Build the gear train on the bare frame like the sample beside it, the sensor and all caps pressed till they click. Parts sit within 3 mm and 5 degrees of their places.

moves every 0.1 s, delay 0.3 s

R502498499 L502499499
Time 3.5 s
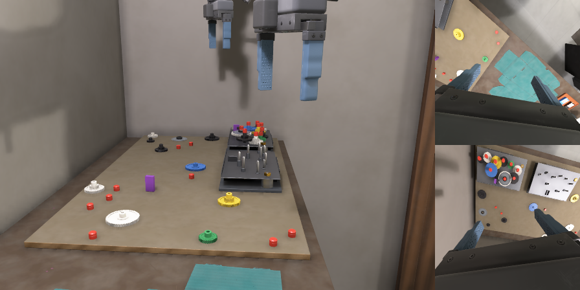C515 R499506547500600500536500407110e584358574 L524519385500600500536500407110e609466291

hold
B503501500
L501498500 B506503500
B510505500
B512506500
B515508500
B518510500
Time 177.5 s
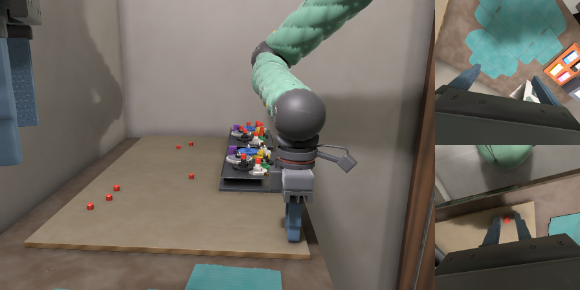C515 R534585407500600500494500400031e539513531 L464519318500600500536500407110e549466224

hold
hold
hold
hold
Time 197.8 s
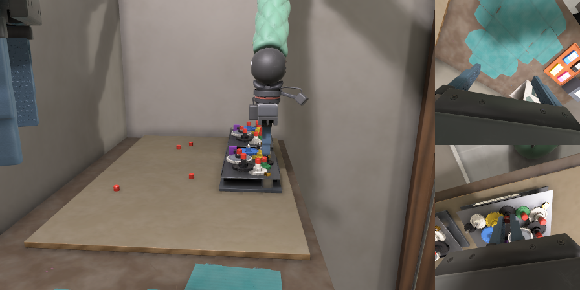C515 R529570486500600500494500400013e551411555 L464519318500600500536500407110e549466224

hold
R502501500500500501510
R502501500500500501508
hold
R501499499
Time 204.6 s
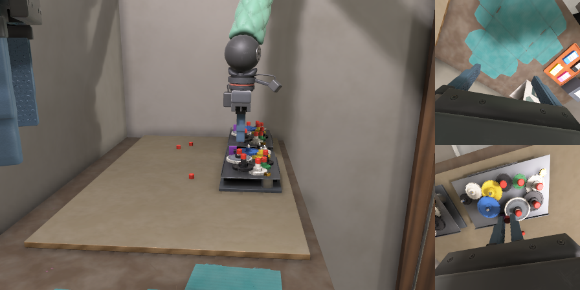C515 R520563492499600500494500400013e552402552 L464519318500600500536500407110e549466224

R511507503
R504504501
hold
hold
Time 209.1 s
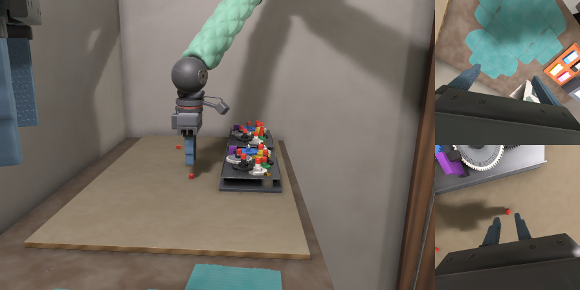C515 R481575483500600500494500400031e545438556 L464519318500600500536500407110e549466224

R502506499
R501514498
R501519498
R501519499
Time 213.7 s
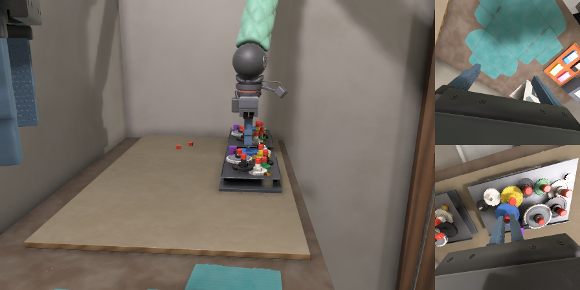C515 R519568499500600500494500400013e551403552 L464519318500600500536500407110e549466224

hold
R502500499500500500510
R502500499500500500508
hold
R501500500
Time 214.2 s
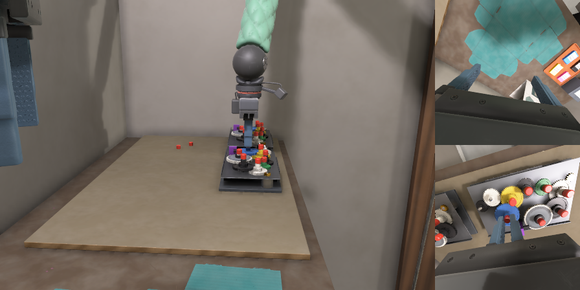C515 R519569499500600500494500400013e551403552 L464519318500600500536500407110e549466224

R501495501
R500487501
R492483509
R480486521
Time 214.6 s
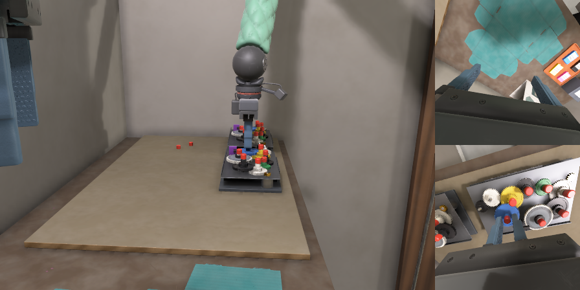C515 R519569499500600500494500400021e551403552 L464519318500600500536499407110e549466224

R470494532
R464502537
R463507538
R463508539
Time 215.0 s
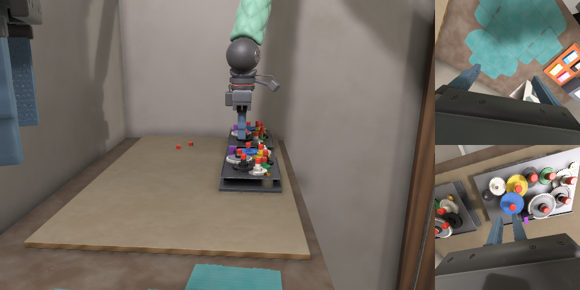C515 R511564507500600500494500400021e550396549 L464519318500600500536500407110e549466224

R465508539500500501510
R464507539
R463507539
R464507537
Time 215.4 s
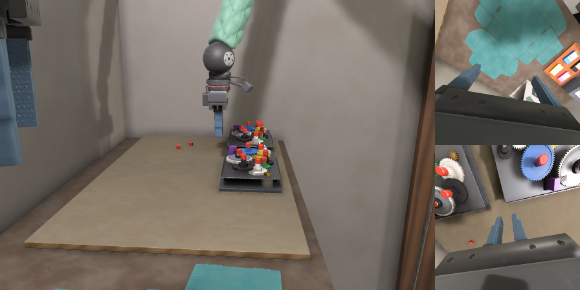C515 R495568523500600500494500400021e547400549 L464519318500600500536499407110e549466224

R463508538
R464508537
R468507534
R473505529
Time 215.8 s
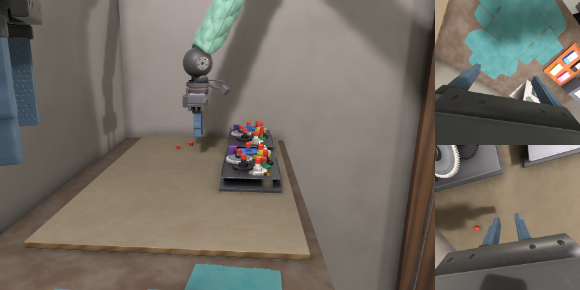C515 R479572539500600499494499400031e548410553 L464519318500600500536500407110e549466224

R480503521
R488501513
R494499507
hold
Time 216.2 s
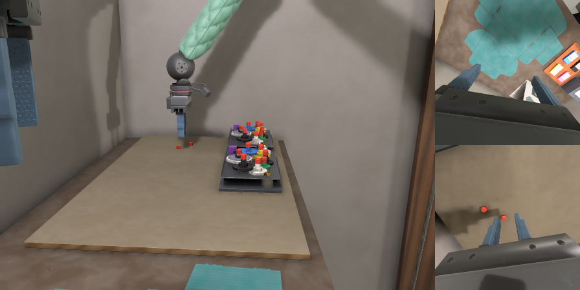C515 R467575551500600499494499400031e547420555 L464519318500600500536499407110e549466224

hold
hold
R501506499
R501514499
R502520499
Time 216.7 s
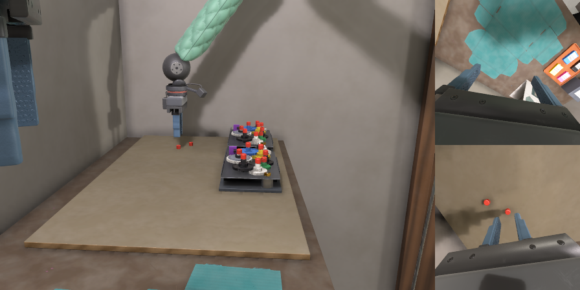C515 R465575553499600500494500400031e547422555 L464519318500600500536500407110e549466224

R501518500
R502514499
R501507499
R501503499
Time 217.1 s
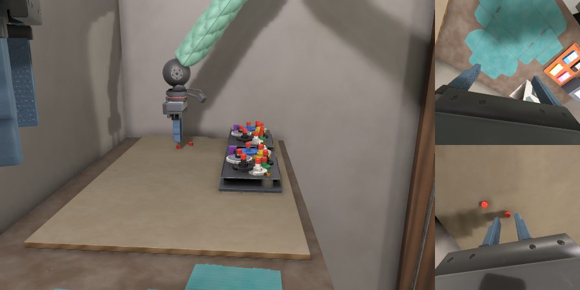C515 R465582553500600500494500400031e547429556 L464519318500600500536500407110e549466224

hold
hold
R502498500500500500469
hold
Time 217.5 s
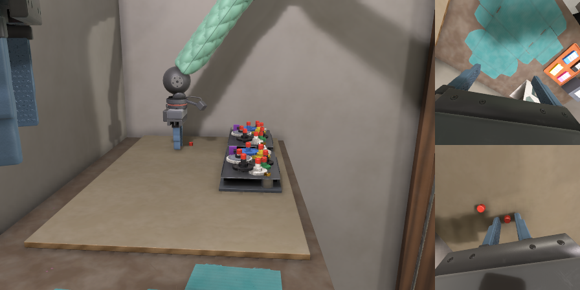C515 R465585553499600500494500400031e546431556 L464519318500600500536500407110e549466224

hold
hold
hold
hold
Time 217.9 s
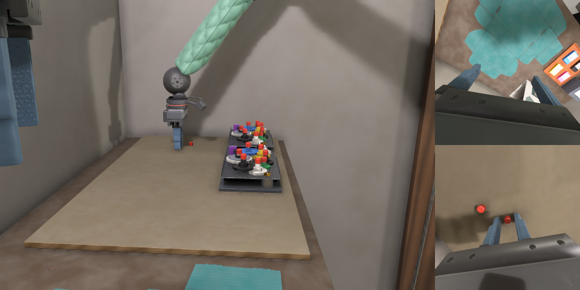C515 R465586553500600500494500400013e546432556 L464519318500600500536500407110e549466224

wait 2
R502490499
R505482497
R514473489
R526470480
R536472473
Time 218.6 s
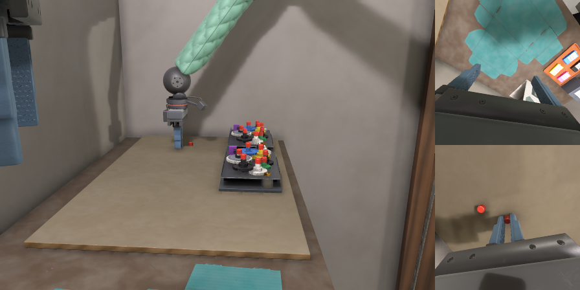C515 R465583553500600500494500400013e547428556 L464519318500600500536499407110e549466224

R542479469
R544486467
R544490467
R543494467
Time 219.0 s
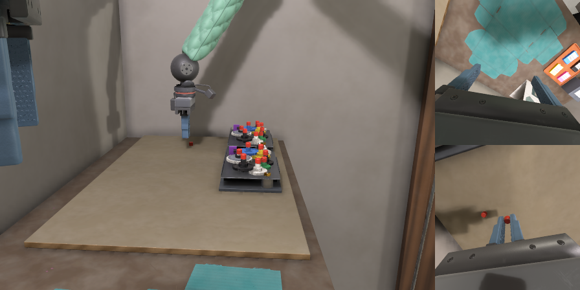C515 R476573545499600500494500400013e548411553 L464519318500600500536500407110e549466224

R544496467
R545495466
R546495466
R545496467
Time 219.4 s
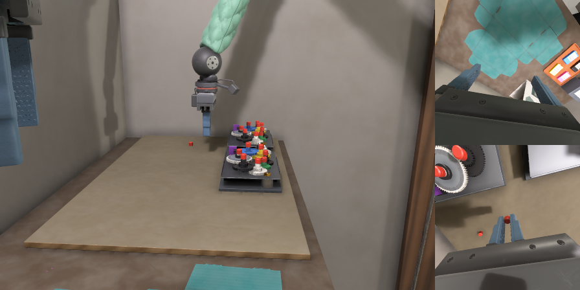C515 R494570532499600500494500400013e547400549 L464519318500600500536500407110e549466224

R544497466
R542497468
R539496471
R533497476
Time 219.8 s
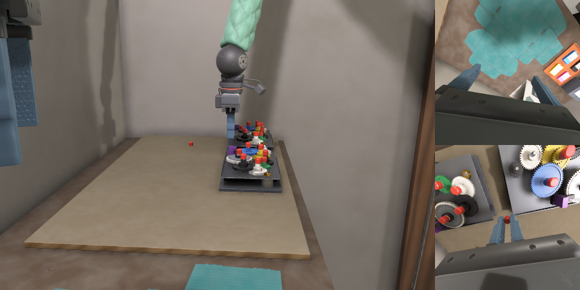C515 R512569518499600500494500400013e550396549 L464519318500600500536500407110e549466224

R527497480
R518498486
R512498491
R507499496
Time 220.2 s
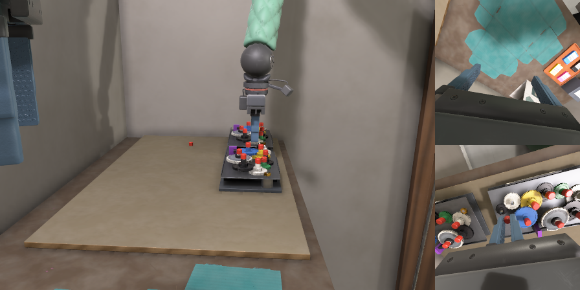C515 R527568507499600500494500400013e555398552 L464519318500600500536500407110e549466224

hold
hold
hold
R502500500
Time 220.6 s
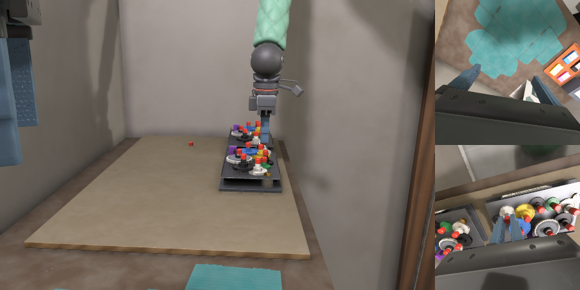C515 R531568504500600500494500400013e556398552 L464519318500600500536500407110e549466224

R502501499
R502503499
R502505499
R502505500
R501503500
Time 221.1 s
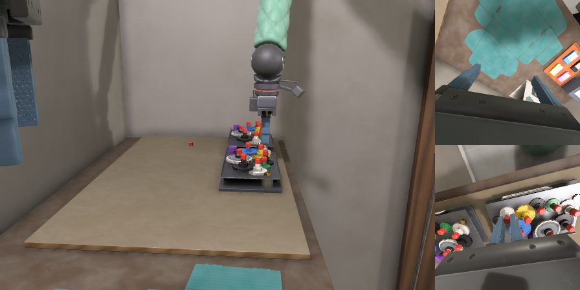C515 R531568504500600500494500400013e556399553 L464519318500600500536500407110e549466224

R501504500
R501505500
R501506500
hold
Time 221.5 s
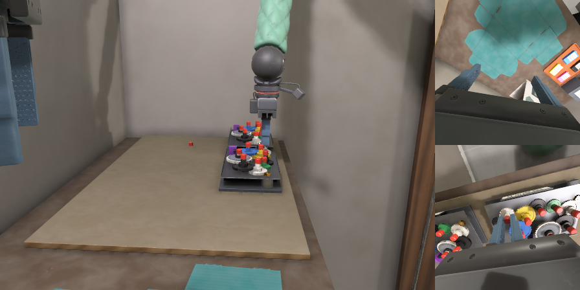C515 R531569504500600500494500400013e555400553 L464519318500600500536500407110e549466224

hold
R501501500
R501497500
R501496501
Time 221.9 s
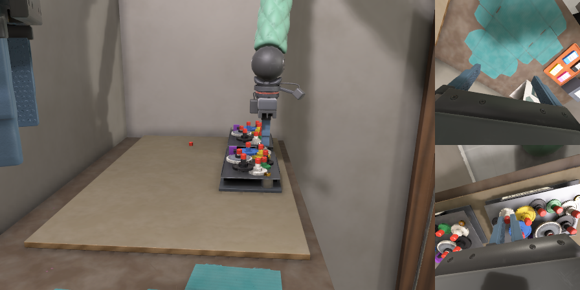C515 R531569504500600500494500400013e555401553 L464519318500600500536500407110e549466224

hold
R502499499
R502502499
R502504499
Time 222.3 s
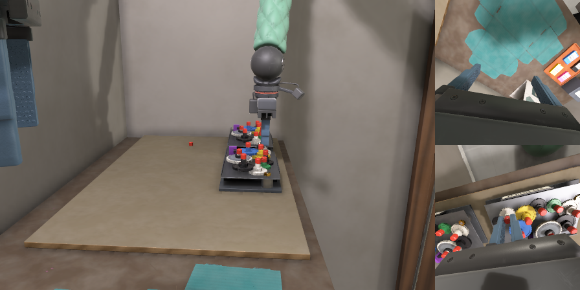C515 R531569505500600500494500400013e555399553 L464519318500600500536499407110e549466224

R501504500
R501503500
R502501500
hold
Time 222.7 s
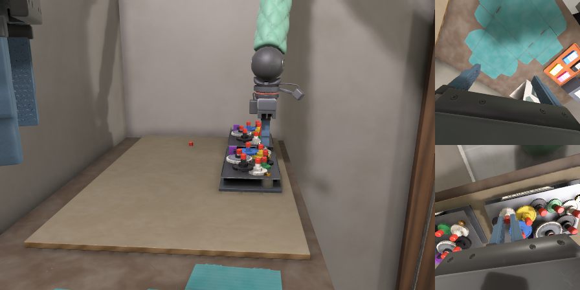C515 R531570504499600500494500400013e555401553 L464519318500600500536500407110e549466224

hold
R502500500501500500510
R502500500501500500508
hold
hold
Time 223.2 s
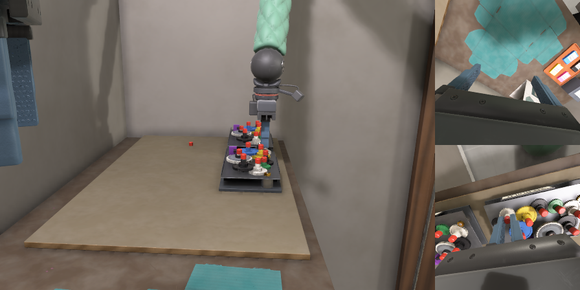C515 R531571504500600500494500400013e555402553 L464519318500600500536500407110e549466224

R501495500
R500487500
R494479507
R484474519
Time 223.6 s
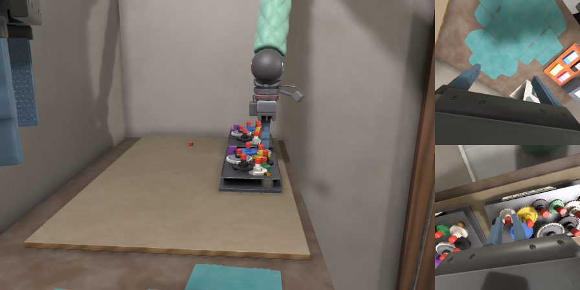C515 R531571505500600500494500400021e555402553 L464519318500600500536499407110e549466224

R474477529
R468485535
R465493538
R464498540
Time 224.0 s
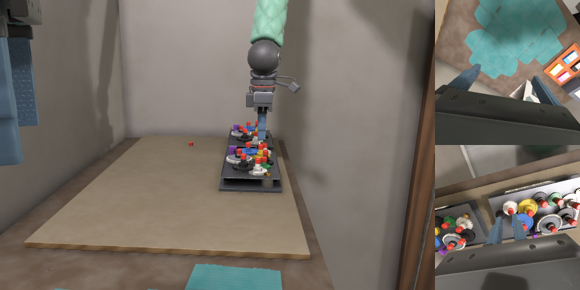C515 R526563510500600500494500400021e554389548 L464519318500600500536500407110e549466224

R464501540500500500510e480505493
R465502539
R466503539
R465504539
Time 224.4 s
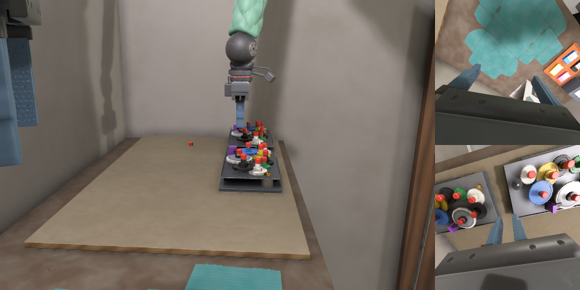C515 R510561526500600500494500400021e544385541 L464519318500600500536499407110e549466224

R464505539
R464507539
R465510537
R466512536
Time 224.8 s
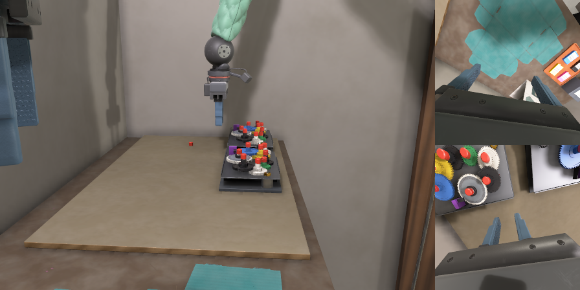C515 R495563542500600500494500400031e549394548 L464519318500600500536500407110e549466224

R471515532
R479517525
R487516515
R494512507
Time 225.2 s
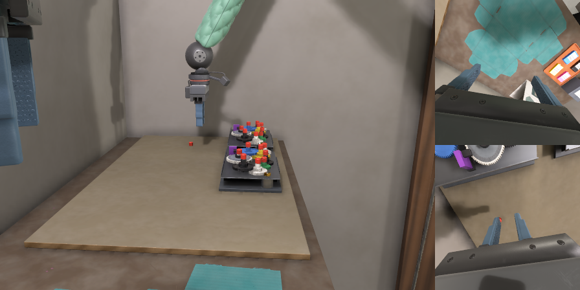C515 R480568558500600500494500400031e550408553 L464519318500600500536500407110e549466224

R499507501
hold
R502499499
hold
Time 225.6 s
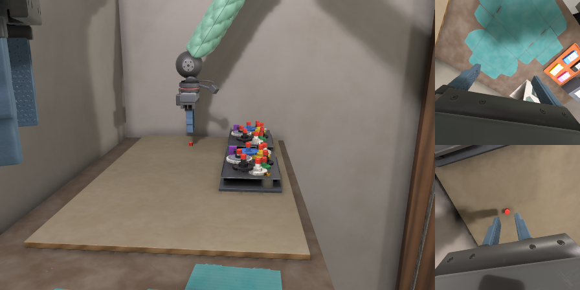C515 R474575563500600500493500400031e549416555 L464519318500600500536499407110e549466224

hold
R501506500
R501514500
R502520500
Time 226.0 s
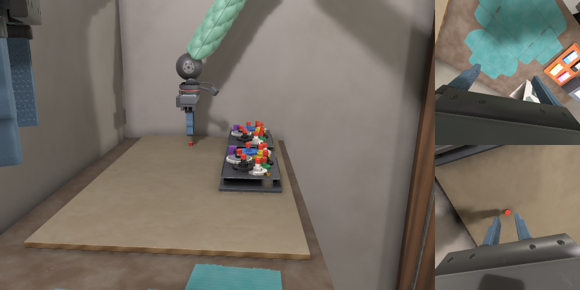C515 R475575563500600500494500400031e549416555 L464519318500600500536500407110e549466224

R501519500
R501514499
R501508499
hold
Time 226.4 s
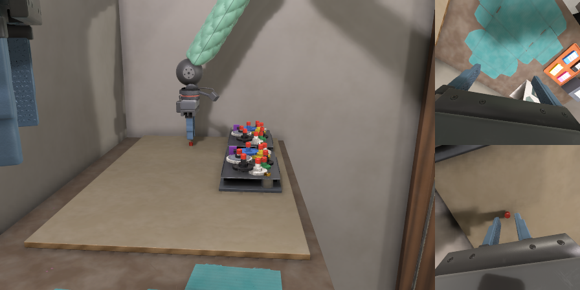C515 R475582564500600500494500400031e548423556 L464519318500600500536500407110e549466224

R502499499
hold
R502499500500500500469
hold
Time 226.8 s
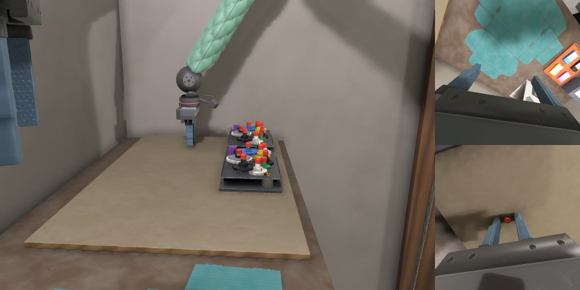C515 R474585563500600500494500400031e548426556 L464519318500600500536500407110e549466224

hold
hold
hold
hold
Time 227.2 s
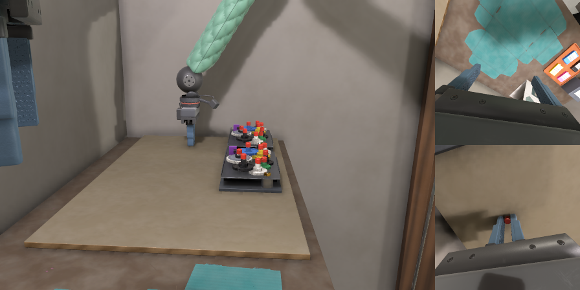C515 R475586563500600500494500400013e548426556 L464519318500600500536500407110e549466224

R502488498
R504478496
R512466489500501501500
R523459479500503500500e502459492
R532461469500503500500e500455489
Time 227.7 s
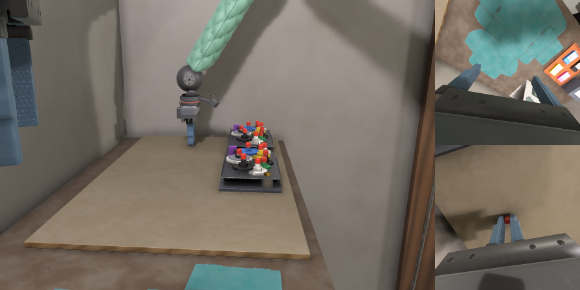C515 R475582563500600500493500400013e548422556 L464519318500600500536499407110e549466224

R538470463499503500500e499461488
R541478460499503500500
R543484459499503499500
R542488459500503499500
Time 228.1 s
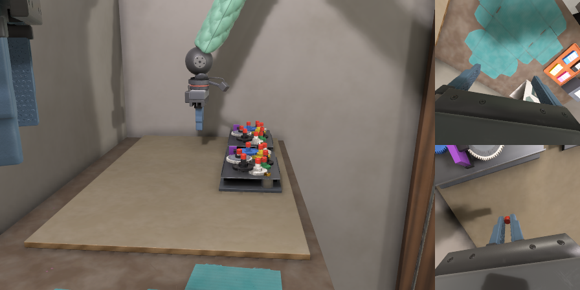C515 R486568552499600500490500401013e549401551 L464519318500600500536500407110e549466224

R543491459500504500500
R543492459500504500500e483483483
R543494457499503500500e502494498
R541497459500503500500e522508515
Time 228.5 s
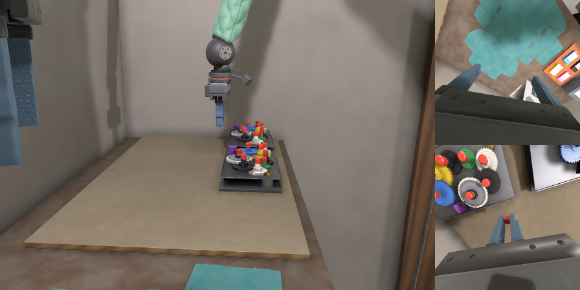C515 R504563535500600500485500401013e544387542 L464519318500600500536499407110e549466224

R541501460500503500500e529517522
R535507468500503500500e521523520
R527512475500503500500e512526517
R516513484500503500500
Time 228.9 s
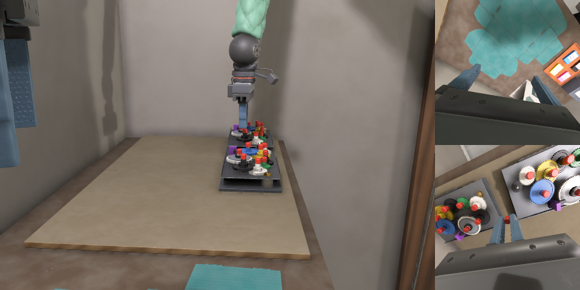C515 R521562519500600500480500402013e551386545 L464519318500600500536500407110e549466224

R507512492500502500500
R502506497
R502501499
hold
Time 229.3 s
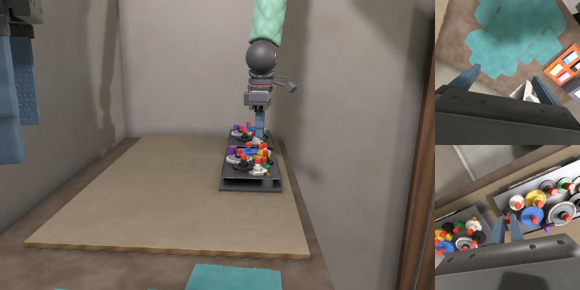C515 R528567512500600500477500403013e555395551 L464519318500600500536499407110e549466224

hold
hold
hold
R501501500
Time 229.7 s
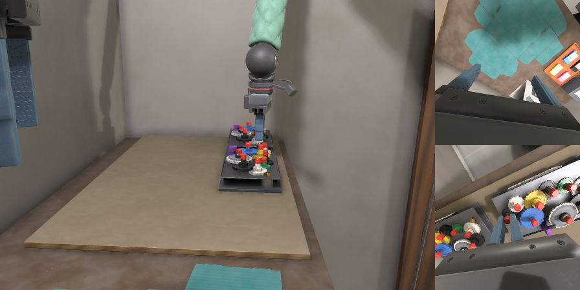C515 R528568512500600500477500403013e555395551 L464519318500600500536500407110e549466224

R502502500
R502504500
R502505500
R502504499
